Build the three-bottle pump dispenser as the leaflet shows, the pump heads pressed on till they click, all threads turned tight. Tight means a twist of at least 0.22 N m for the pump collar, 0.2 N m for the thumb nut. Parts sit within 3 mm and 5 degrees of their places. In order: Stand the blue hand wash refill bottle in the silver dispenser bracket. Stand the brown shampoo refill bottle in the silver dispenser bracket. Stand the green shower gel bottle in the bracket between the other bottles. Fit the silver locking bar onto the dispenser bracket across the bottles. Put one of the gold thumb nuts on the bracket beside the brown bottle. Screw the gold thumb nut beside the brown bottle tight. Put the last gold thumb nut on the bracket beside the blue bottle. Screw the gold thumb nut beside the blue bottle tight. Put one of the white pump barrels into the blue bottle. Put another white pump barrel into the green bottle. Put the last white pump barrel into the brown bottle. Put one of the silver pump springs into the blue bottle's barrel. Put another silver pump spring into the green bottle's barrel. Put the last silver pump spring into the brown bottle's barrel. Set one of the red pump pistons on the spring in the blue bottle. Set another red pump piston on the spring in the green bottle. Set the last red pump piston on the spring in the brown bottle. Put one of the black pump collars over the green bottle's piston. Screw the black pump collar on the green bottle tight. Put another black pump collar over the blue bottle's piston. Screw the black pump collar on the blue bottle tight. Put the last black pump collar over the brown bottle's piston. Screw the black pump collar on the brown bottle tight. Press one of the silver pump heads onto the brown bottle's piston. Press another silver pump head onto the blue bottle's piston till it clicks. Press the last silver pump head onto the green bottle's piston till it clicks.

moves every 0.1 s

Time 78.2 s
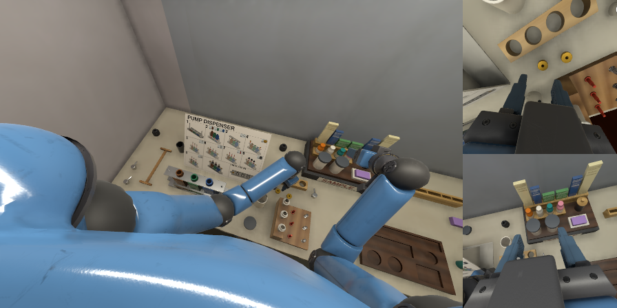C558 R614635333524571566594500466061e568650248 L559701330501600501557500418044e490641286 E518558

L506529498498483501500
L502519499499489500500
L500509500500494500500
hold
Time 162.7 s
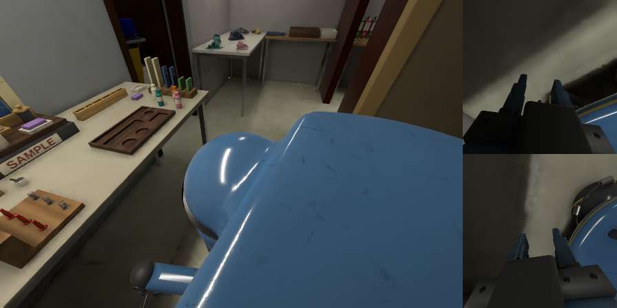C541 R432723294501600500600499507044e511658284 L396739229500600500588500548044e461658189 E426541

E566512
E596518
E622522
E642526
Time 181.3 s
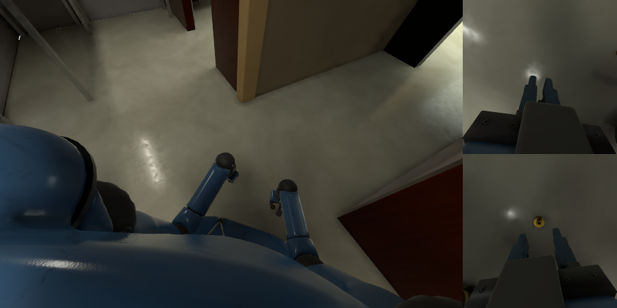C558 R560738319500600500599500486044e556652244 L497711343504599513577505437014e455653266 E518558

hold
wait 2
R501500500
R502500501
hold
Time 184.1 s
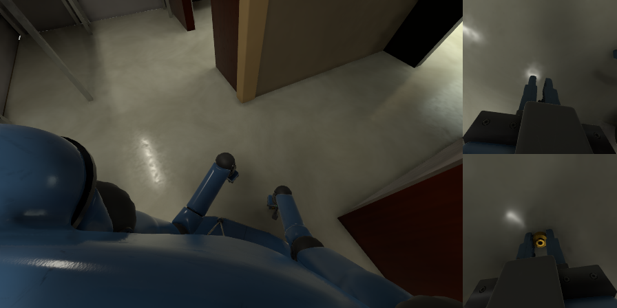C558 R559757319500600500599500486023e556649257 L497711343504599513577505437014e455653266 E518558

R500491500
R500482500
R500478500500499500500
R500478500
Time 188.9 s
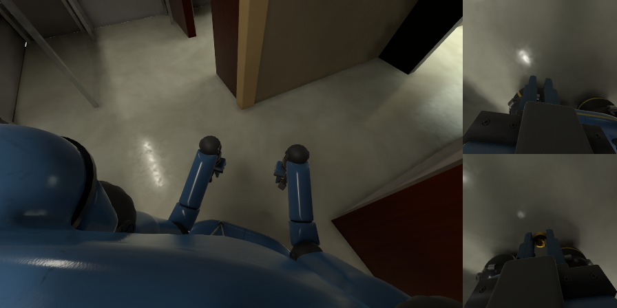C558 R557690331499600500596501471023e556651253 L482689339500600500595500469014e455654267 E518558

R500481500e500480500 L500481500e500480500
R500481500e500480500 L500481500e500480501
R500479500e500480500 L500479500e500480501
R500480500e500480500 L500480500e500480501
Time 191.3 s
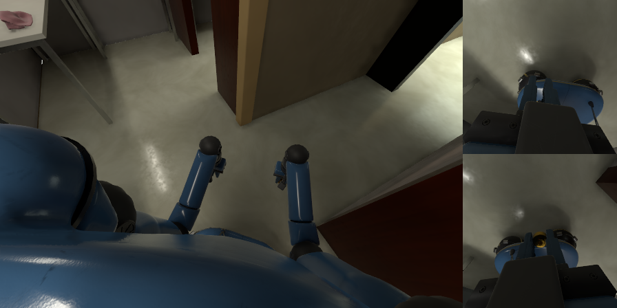C558 R556691331499600500596501471023e556651253 L482689339500600500595500469014e455654267 E518558

R500480500e500480500 L500480500e500480500
R500482500e500480500 L500483500e500480500
R500486500e500480499 L500486500e499480499
R500490499e500485499 L500490499e499485499
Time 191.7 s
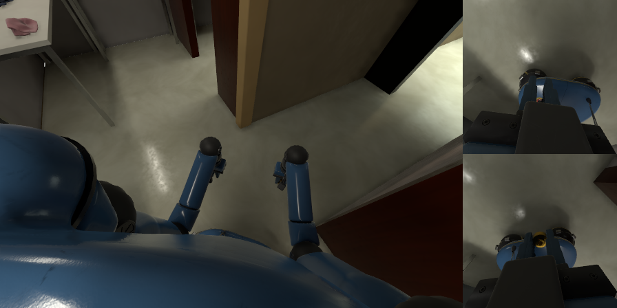C558 R556693331499600500596501471023e556651253 L482691339500600500595500469014e455654267 E518558

R500493499e500492499 L500494500e500492500
L500497500
hold
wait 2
R500498500 L500498500
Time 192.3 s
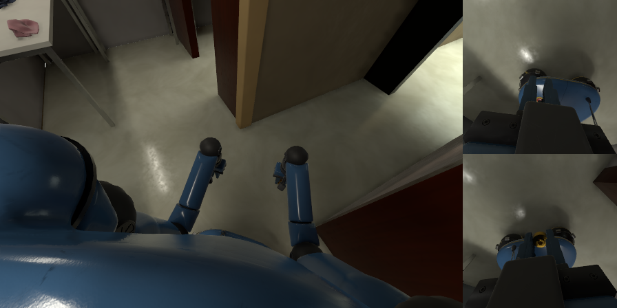C558 R556693331499600500596501471023e556650252 L482691339500600500595500469014e454653267 E518558

R500495500e500496501 L500495500e500497501
R500492500e500492501 L500492500e500492501
R500488500e500488501 L500488500e500488501
R500485500e500485501 L500485500e500485501
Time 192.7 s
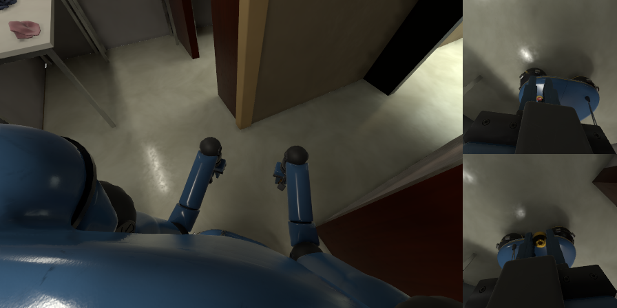C558 R556692331499600500596501471023e556650252 L482691339500600500595500469014e454653267 E518558

R500481500e500482501 L500482500e500482500
R500478500e500480501 L500479500e500480501
R500475500e500479501 L500475500e500480501
R500475500e500479501 L500475500e501480502
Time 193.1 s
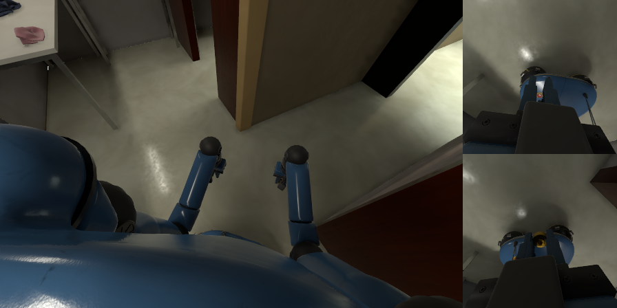C558 R556691331499600500596501471023e556650253 L482690339500600501595500469014e455653267 E518558

R500477500e500480501 L500477499e500480501
R500479500e500480500 L499479499e500480500
R500480500e500480500 L499480500e500480500
R500480500e500480500 L500480500e500480501
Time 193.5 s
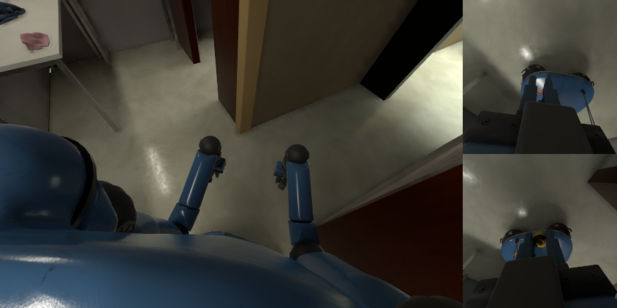C558 R556691331499600500596501471023e556650253 L481689339500600500595500469014e455653267 E518558

R500481500e500480500 L500481500e500480500
R500480500e500480500 L500480500e500480500
R500480499e500480500 L500481500e500480500
R500479500e500480500 L500479500e500480501
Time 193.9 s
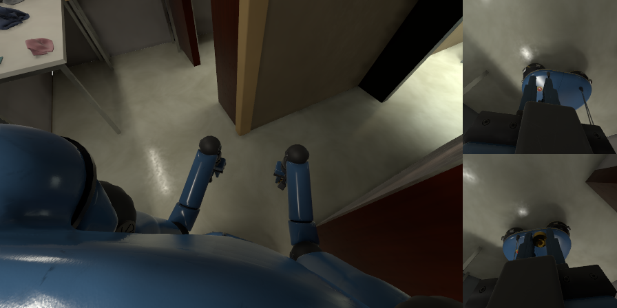C558 R556691331499600500596501471023e556650253 L482689339500600500595500469014e455653267 E518558

R500480500e500480500 L500479499e500480500
R500480500e500480500 L500481499e500480500
R500481499e500480500 L500481500e500480500
R500479500e500480500 L500479500e500480501
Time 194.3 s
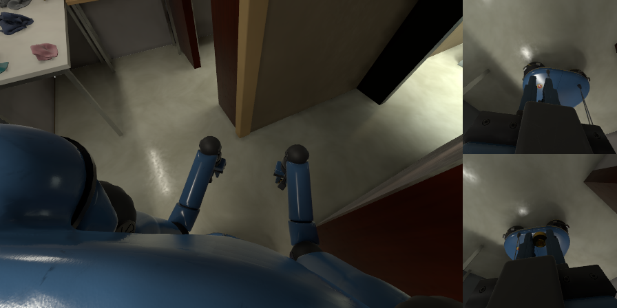C558 R557691331499600500596501471023e556650253 L482689339500600500595500469014e455653267 E518558

R500479500e500480500 L500479500e500480501
R500480500e500480500 L500480500e500480501
R500481500e500480500 L500481500e500480500
R500479500e500480500 L500480500e500480500
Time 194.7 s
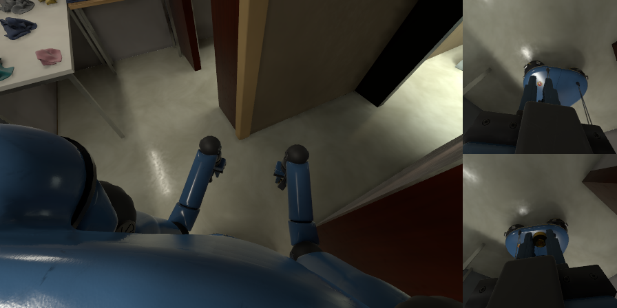C558 R557691331499600500596501471023e556650253 L482689339500600500595500469014e455653267 E518558

R500480500e500480500 L500480499e500480500
R500479500e500480500 L500479500e500480501
R500480499e500480500 L500480500e500480501
R500480500e500480500 L500480500e500480500
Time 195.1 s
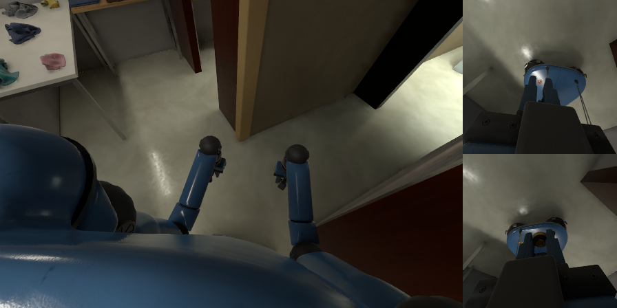C558 R557691331499600500596501471023e556650253 L482689339500600500595500469014e455653267 E518558

R500480500e500480500 L500481499e500480500
R500480500e500480500 L500481500e500480500
R500479500e500480500 L500479500e500480501
R500479500e500480500 L500479500e500480501
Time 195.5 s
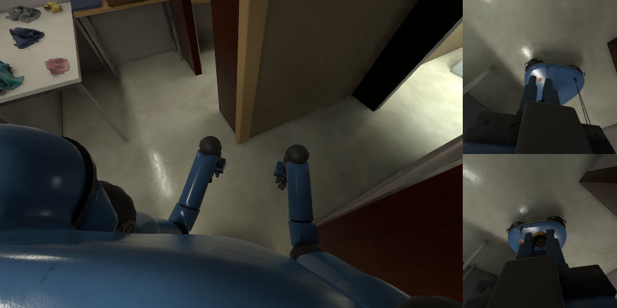C558 R557691331499600500596501471023e556650253 L482689339500600500595500469014e455653267 E518558

R500480500e500480500 L500480500e500480500
R500480499e500480500 L500480500e500480500
R500480499e500480500 L500480499e500480500
R500480500e500480500 L500480499e500480500
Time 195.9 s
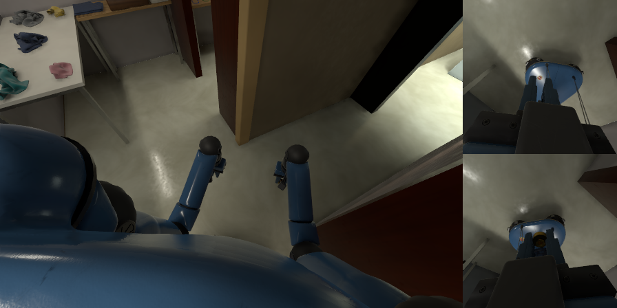C558 R557691331499600500596501471023e556650253 L482689339500600500595500469014e455653267 E518558

R500482500e500480500 L500482500e500480500
R500485500e500480499 L500486500e500480499
R500489500e500485499 L500490500e500485499
R500493500e500492500 L500493500e500492500
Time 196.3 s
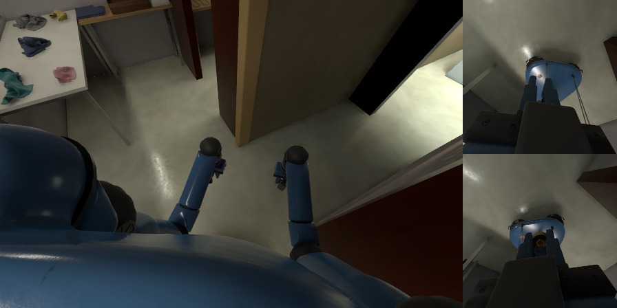C558 R557693331499600500596501471023e556650253 L482691339500600500595500469014e454653267 E518558

hold
hold
hold
hold
B500500501
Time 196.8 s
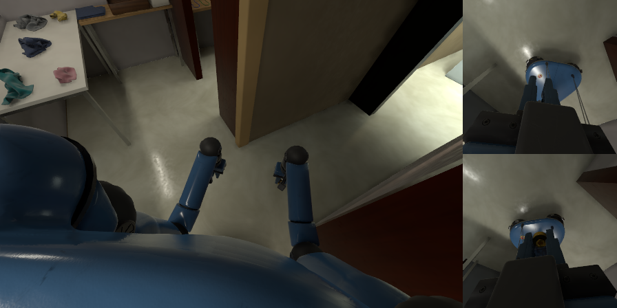C558 R557693331499600500596501471023e556650253 L482691339500600500595500469014e454653267 E518558

B498499505
B496498511
B494498517
B492498523
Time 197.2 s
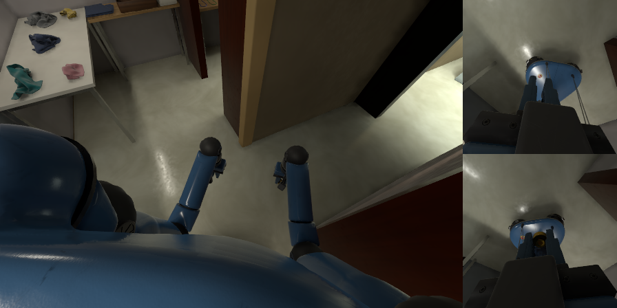C558 R556693331499600500596501471023e556650252 L482691339500600500595500469014e455653267 E518558

B489497529
B487496535
B485495540
B484494545
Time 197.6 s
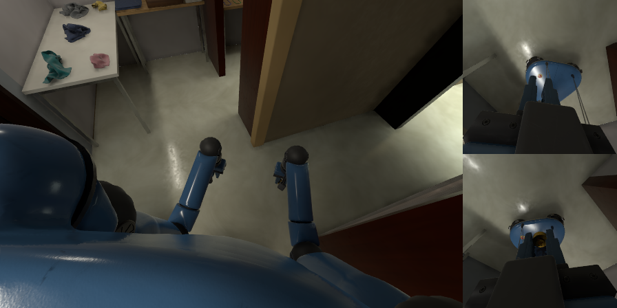C558 R557692331499600500596501471023e556650252 L482691339500600500595500469014e455653268 E518558

R500499499 L500499499 B482493550
B480493555
B478492559
B477492564
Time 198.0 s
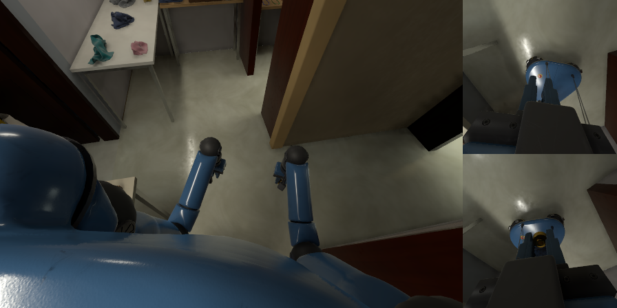C558 R557692331499600500596501471023e556650252 L482691339500600500595500469014e455653269 E518558

B476491567
B475491571
B473490574
B472490577
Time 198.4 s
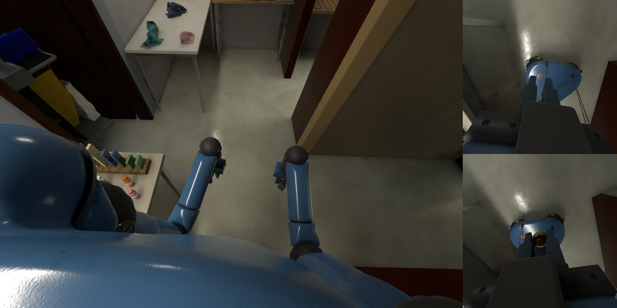C558 R557692331499600500596500471023e556650252 L482691339500600500595500469014e456653269 E518558

B472489579
B472489580
B471489582
B470489583
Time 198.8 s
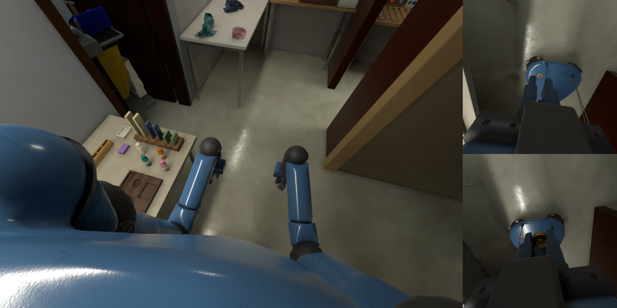C558 R557692331499600500596500471023e557650252 L482691339500600500595500469014e456653270 E518558

B470488584
B470488583
B470489584
B470489583
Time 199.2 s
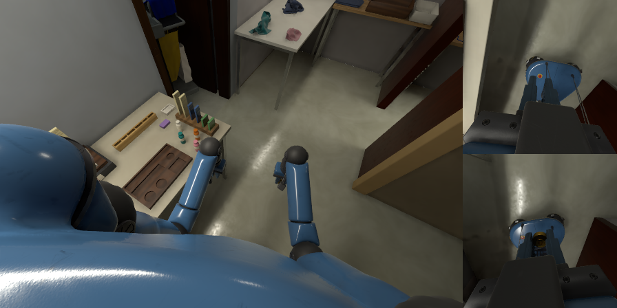C558 R557692331499600500596501471023e557650253 L482691339500600500595500469014e456653270 E518558

B471489581
B472489579
B472489578
B473490575
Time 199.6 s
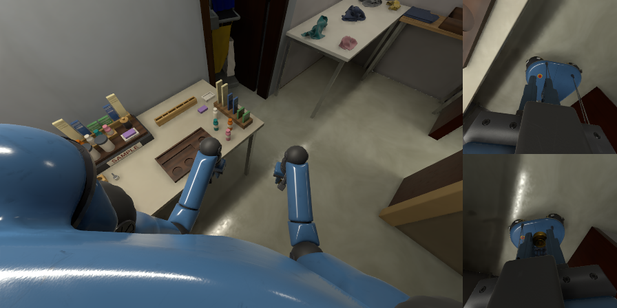C558 R557692331500600500596500471023e557650252 L482691339500600500595500469014e456653269 E518558

B474491572
B475491569
B476491565
B478492562
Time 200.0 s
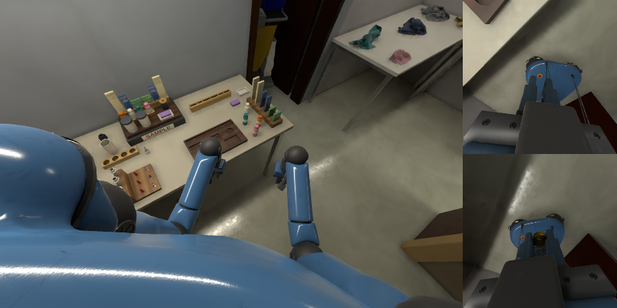C558 R557692331500600500596500471023e557650253 L482691339500600500595500469014e456653269 E518558

B480493557
B482493552
B483494547
B484495543
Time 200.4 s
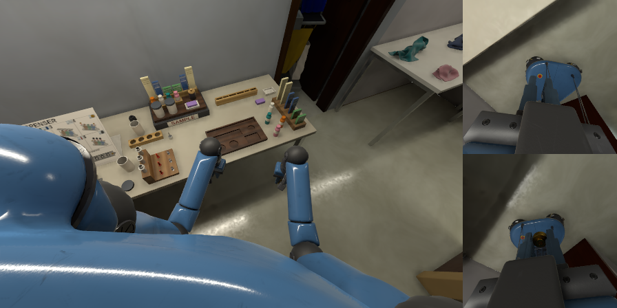C558 R557692331499600500596501471023e556650253 L482691339500600501595500469014e455653267 E518558

B486496537
B489496532
B491497526
B493498520
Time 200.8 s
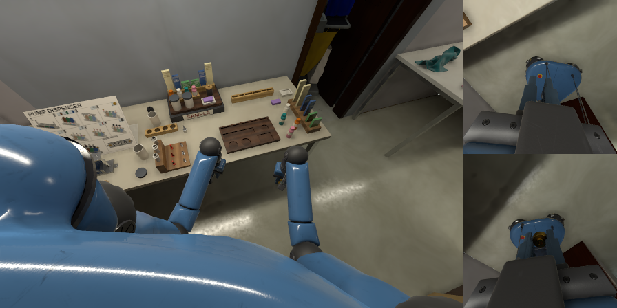C558 R557692331500600500596501471023e556650253 L482691339500600501595500469014e455653268 E518558

B495499513
B497499507
B499500503
B500504503
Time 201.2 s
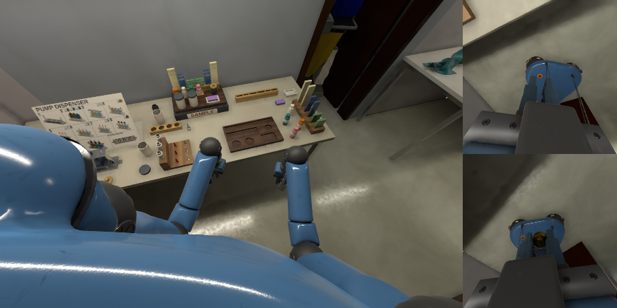C558 R556692331499600500596501471023e556650253 L482691339500600501595500469014e454653267 E518558

B499510507
B497516511
B497522515
B496527519
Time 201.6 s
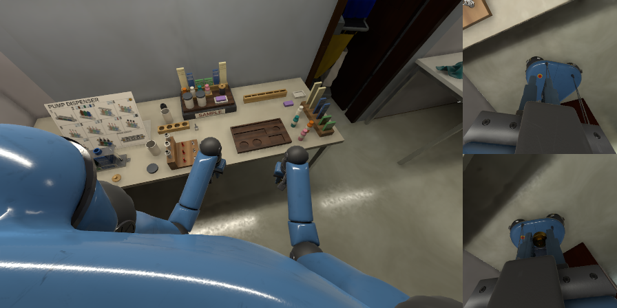C558 R556692331499600500596501471023e556650252 L481691339500600501595501469014e455653267 E518558

B495532523
B494536526
B494540528
B493544531
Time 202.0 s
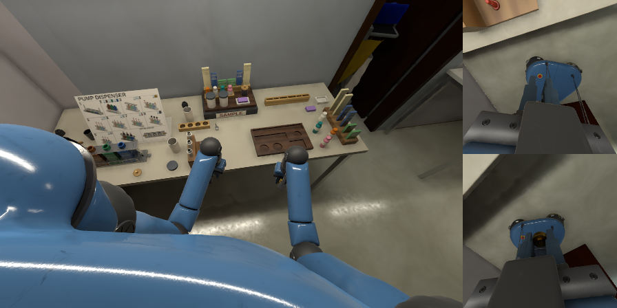C558 R556692331499600500596501471023e558650251 L481691339500600500595500469014e457653267 E518558

B493547533
B492550536
B492552537
B491554539
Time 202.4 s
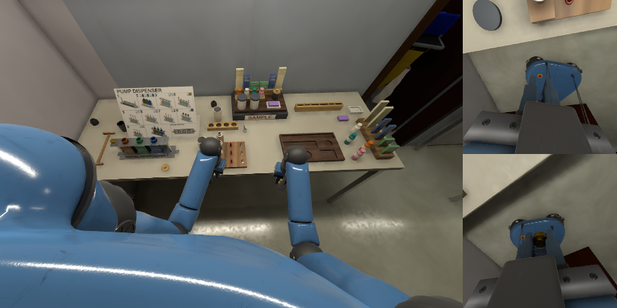C558 R557692331499600500596501471023e559650251 L482691339500600500595500469014e458653267 E518558

B491555540
B491556540
B491556539
B491555539
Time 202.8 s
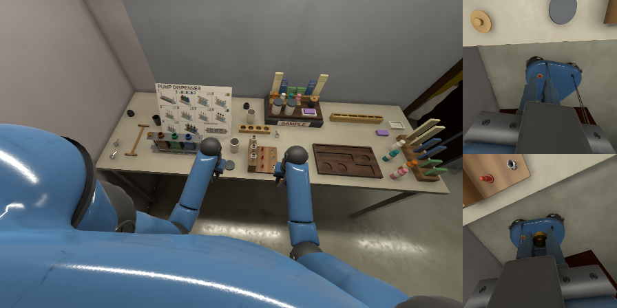C558 R557692331499600500596501471023e559650251 L482691339500600500595500469014e458653267 E518558

B491554539
B491552538
B492550536
B493547533
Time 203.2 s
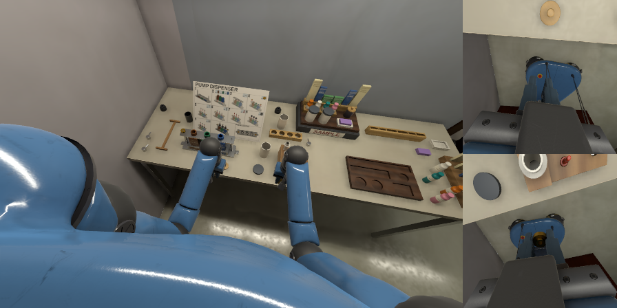C558 R557692331500600500596500471023e559650251 L482691339500600500595500469014e458653267 E518558

B493544531
B494540528
B495536525
B496531522
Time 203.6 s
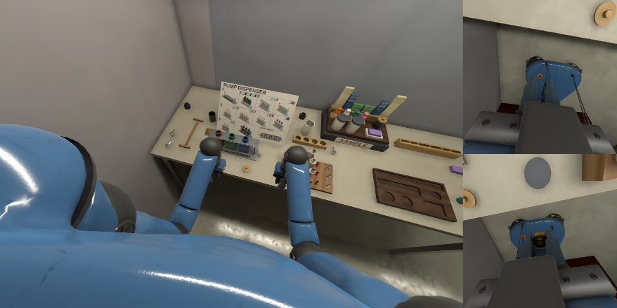C558 R557692331500600500596500471023e558650252 L482691339500600500595500469014e457653267 E518558

B496526519
B497520515
B498515511
B499510507
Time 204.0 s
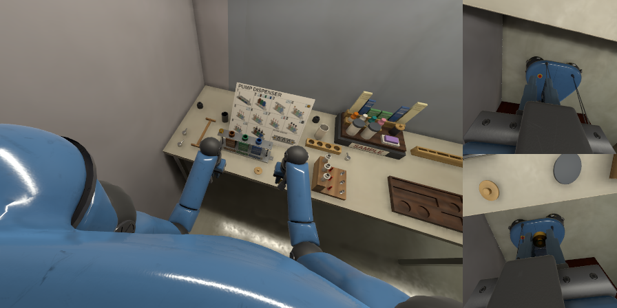C558 R557692331500600500596500471023e557650252 L482691339500600500595500469014e456653267 E518558

hold
hold
hold
hold
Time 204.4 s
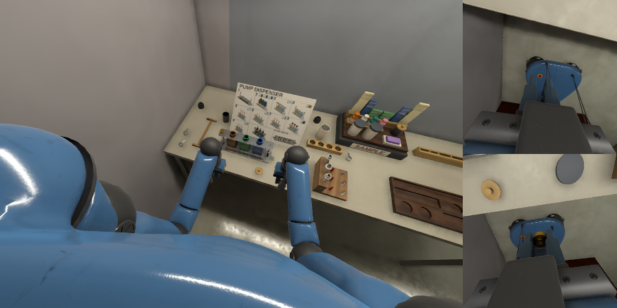C558 R556692331499600500596501471023e555650253 L481691339500600500595500469014e454653267 E518558

hold
hold
R499509509
R500519518500501500500
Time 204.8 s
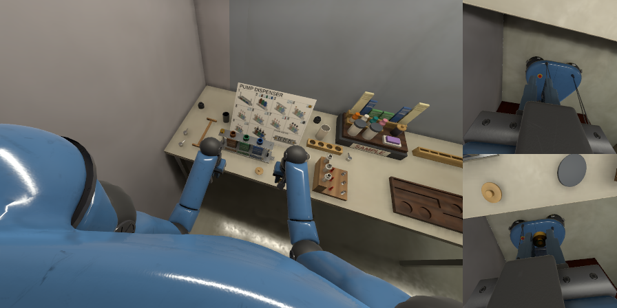C558 R557695334499600500596500470023e556650254 L482691339500600501595500469014e455653267 E518558

R502525524500502500500
R502529525500502500500
R501533522
R500535517501501499500
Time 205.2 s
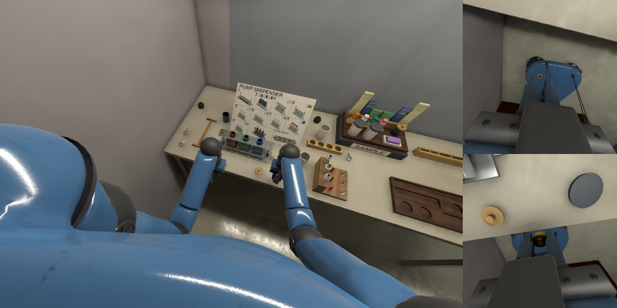C558 R557707342499600499595500468023e556646263 L482691339500600500595500469014e454653267 E518558

R500533511
R500528505
R500521501
R500514500500500500521
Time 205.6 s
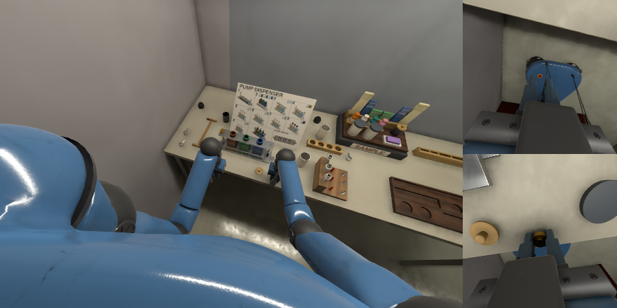C558 R557721346500600500595500468023e556644268 L482691339500600500595500469014e454653267 E518558

R500507500
hold
hold
hold
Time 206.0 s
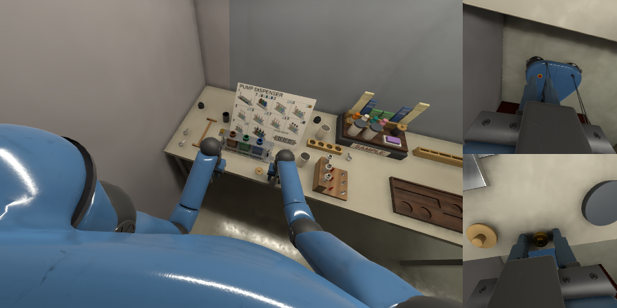C558 R557722346500600500595500468044e556644268 L482691339500600500595500469014e454653267 E518558

hold
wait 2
R499486500502496499500
R499472501504490498500
R499465502509478495500
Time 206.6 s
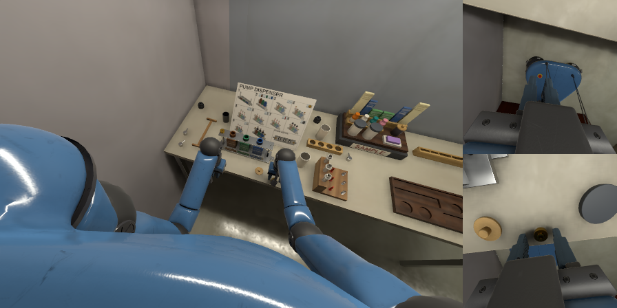C558 R557716346502600503597499475044e555646265 L482691339500600500595500469014e454653267 E518558

R500464502514467491500
R501463502516462488500
R501463503515461485500
R501463503514462481500
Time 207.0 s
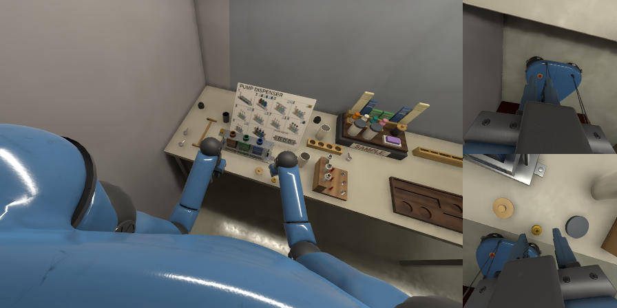C558 R557701347509596525597486519044e554650251 L482691339500600500595500469014e454653267 E518558

R501462503514463479500
R501462503513464477500
R501461503512466474500
R501461502511468471500
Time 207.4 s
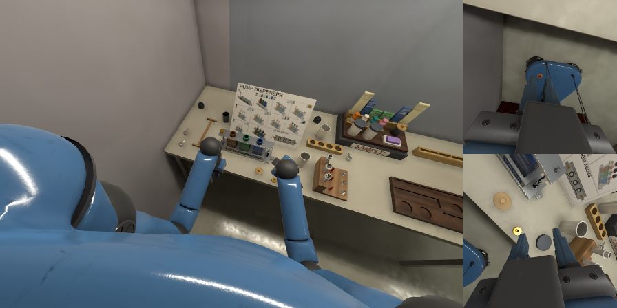C558 R558683348519582554557446562044e554653239 L482691339500600500595500469014e454653267 E518558

R501461502510469469500
R501460502509471468500
R500460501509474466500
R500460501509477464500
